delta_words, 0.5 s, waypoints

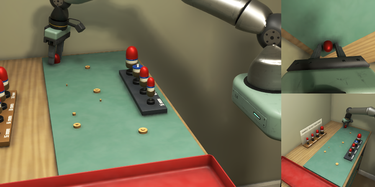R -311 548 1531, -18 98 7, -32 0 -95, 46. Camera 1435, 0 41 91, 100 1 0

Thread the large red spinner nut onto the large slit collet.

R right 1 tipaway 0 close 41
